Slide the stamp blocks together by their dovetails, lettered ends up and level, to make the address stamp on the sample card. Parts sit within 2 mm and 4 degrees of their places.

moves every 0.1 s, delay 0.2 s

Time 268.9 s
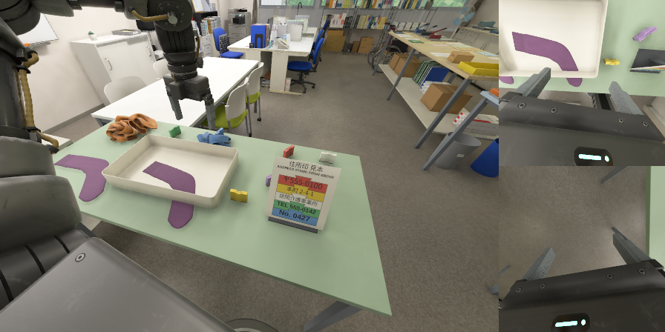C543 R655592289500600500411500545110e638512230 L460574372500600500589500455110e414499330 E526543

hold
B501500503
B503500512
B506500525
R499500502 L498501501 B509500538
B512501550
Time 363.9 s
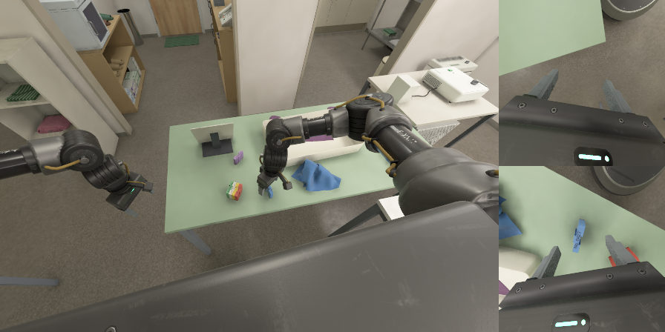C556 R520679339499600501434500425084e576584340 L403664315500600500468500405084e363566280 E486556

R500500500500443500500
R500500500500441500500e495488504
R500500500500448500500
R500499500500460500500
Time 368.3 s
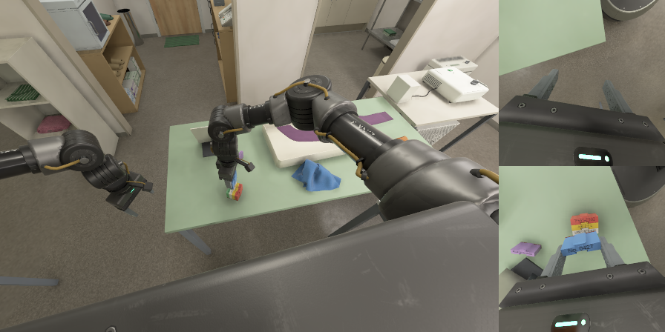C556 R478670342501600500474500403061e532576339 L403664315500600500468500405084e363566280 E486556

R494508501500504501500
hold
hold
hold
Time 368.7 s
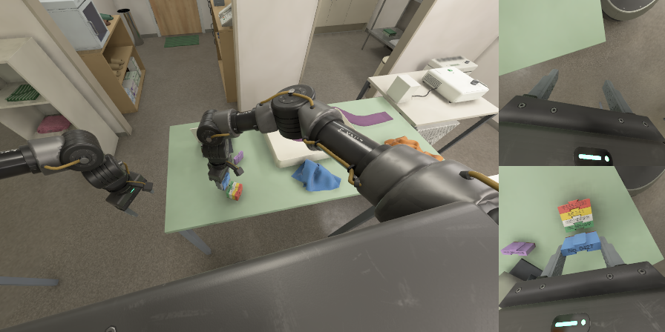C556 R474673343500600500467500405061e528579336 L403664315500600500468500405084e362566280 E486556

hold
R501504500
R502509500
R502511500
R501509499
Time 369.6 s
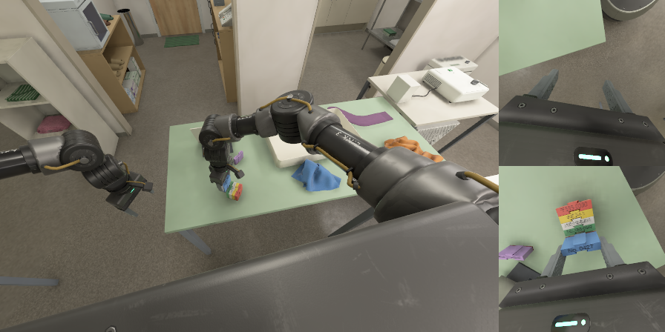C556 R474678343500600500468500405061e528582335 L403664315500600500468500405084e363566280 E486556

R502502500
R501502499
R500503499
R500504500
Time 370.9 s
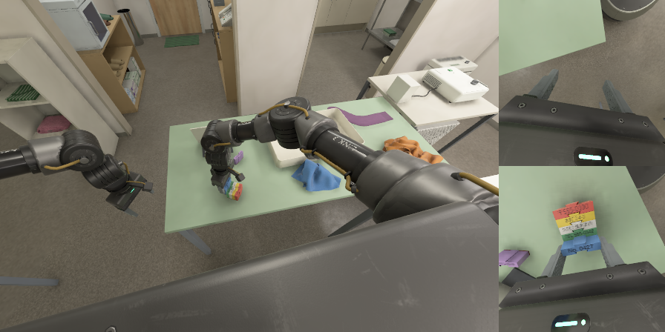C556 R474685343500600500468500405061e526586333 L403664315500600500468500405084e363566280 E486556

R500511500
R500508499
hold
hold
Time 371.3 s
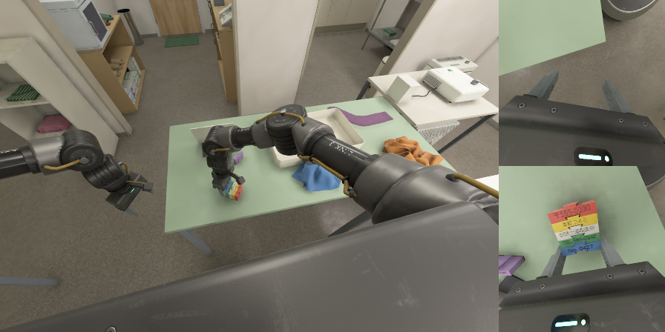C556 R474690342500600500468500405061e525589332 L403664315500600500468500405084e363566280 E486556

R500501500500500500523
R500500500
hold
hold
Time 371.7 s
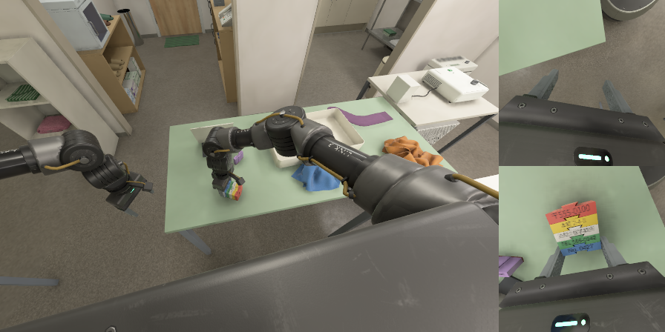C556 R474690342500600500468500405079e525590331 L403664315500600500468500405084e362566280 E486556

hold
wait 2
R500494500
R500487500
R500475500e505481509
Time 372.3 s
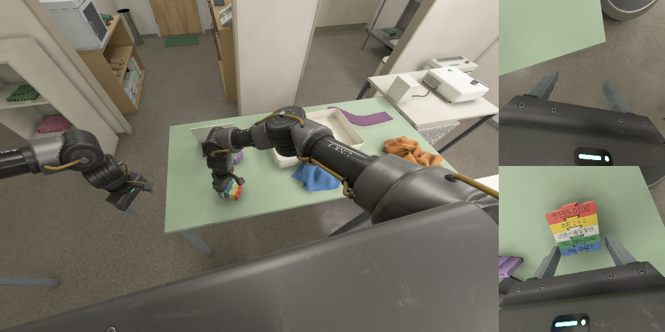C556 R474690342500600500468500405084e525589332 L403664315500600500468500405084e363566280 E486556

R501466500
R501458500
R501457500
R500460500
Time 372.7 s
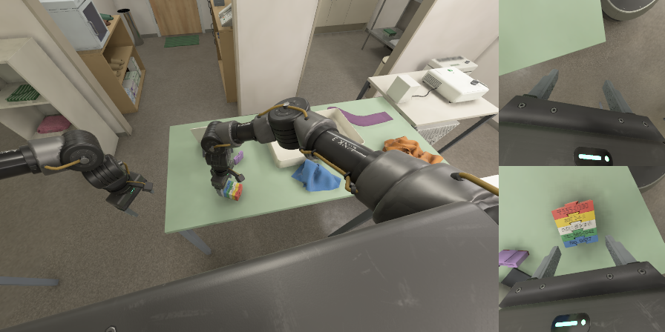C556 R475680343500600500468500405084e528581336 L403664315500600500468500405084e363566280 E486556

R500467500e503475507
R500477499e500476505
R500485500e499482503
R500493500e499491501
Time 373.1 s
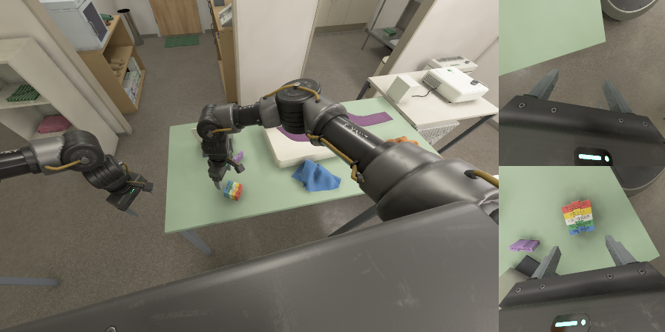C556 R474666342500600500468500405084e530572339 L403664315500600500468500405084e363566280 E486556

Re499497500
R500499500
hold
hold
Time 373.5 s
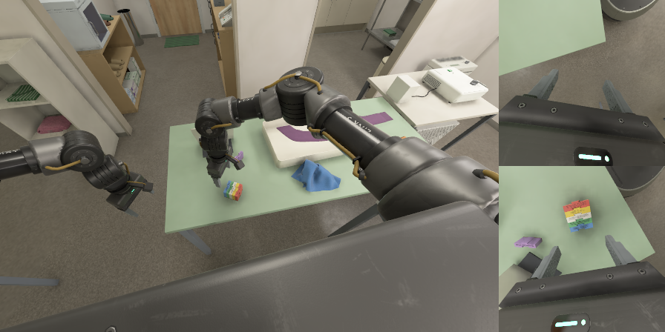C556 R474663343500600500468500405084e530570339 L403664315500600500468500405084e363567280 E486556

hold
hold
hold
hold
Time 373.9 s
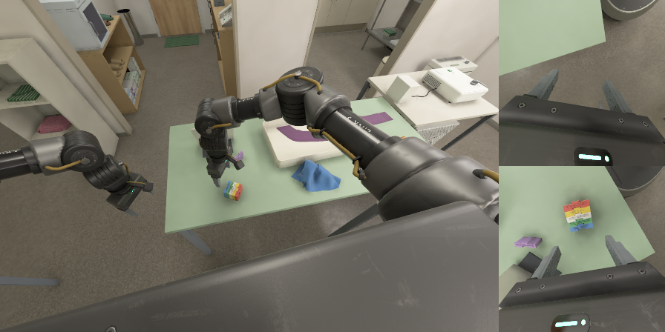C556 R474663343500600500468500405084e530570339 L403664315500600500468500405084e363567280 E486556

hold
hold
hold
hold
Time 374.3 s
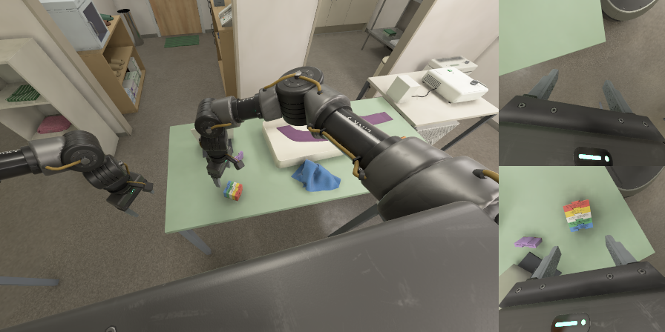C556 R474663343500600500468500405084e530570339 L403664315500600500468500405084e363567280 E486556

done
